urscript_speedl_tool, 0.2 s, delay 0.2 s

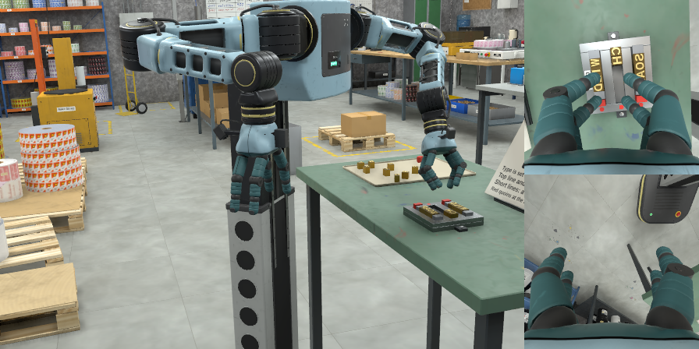R -13 299 999, 0 100 0, 46 0 89, 112, tips 19 -66 131, 19 66 131, -19 66 131, -19 -66 131. L 452 417 1442, 6 91 -41, -99 1 -14, 29, tips 19 23 131, 19 -22 131, -19 -22 131, -19 22 131. Base. Camera 1369, -1 25 97, 100 4 0

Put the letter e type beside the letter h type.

speedl(in_tool([0.002, 0.001, -0.001, 0.00, 0.00, 0.00]), a=5) # right
rq_move(0) # right
set_thumb([0.000, 0.000, 0.000]) # right
set_index([0.000, 0.000, 0.000]) # right
set_middle([0.000, 0.000, 0.000]) # right
set_ring([0.000, 0.000, 0.000]) # right
speedl(in_tool([-0.230, 0.017, -0.111, -0.23, 0.02, 0.42]), a=5) # left
rq_move(190) # left
set_thumb([0.000, 0.000, 0.000]) # left
set_index([0.000, 0.000, 0.000]) # left
set_middle([0.000, 0.000, 0.000]) # left
set_ring([0.000, 0.000, 0.000]) # left
set_base([0.000, 0.000, 0.00])
